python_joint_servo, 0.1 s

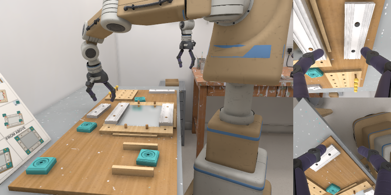R joints 119 50 -123 114 -73 12 -12, 356 -350 171, 0 0 -100, -95 30 0, 57, tips 0 -37 146, 0 36 147. L joints 90 12 -113 45 -56 26 -29, 547 174 87, 10 -30 -95, 94 33 -1, 66, tips 0 42 146, 0 -41 146. Torso joints 529. Base. Camera -98 830 374, 51 -81 -30, -85 -52 -3
right.servo_j([2.084, 0.871, -2.149, 1.993, -1.275, 0.209, -0.204])
right.gripper.move(0.057)
right.move_thumb(0.000, -0.037, 0.146)
right.move_index(0.000, 0.036, 0.147)
left.servo_j([1.573, 0.206, -1.980, 0.780, -0.979, 0.454, -0.506])
left.gripper.move(0.066)
left.move_thumb(0.000, 0.042, 0.146)
left.move_index(0.000, -0.041, 0.146)
torso.move(0.529)
base.move(0.000, 0.000, 0.000)

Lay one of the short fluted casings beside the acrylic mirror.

right.servo_j([2.085, 0.871, -2.149, 1.994, -1.275, 0.209, -0.203])
left.servo_j([1.506, 0.123, -2.079, 0.501, -0.843, 0.673, -0.583])
left.gripper.move(0.067)
left.move_index(0.000, -0.042, 0.146)
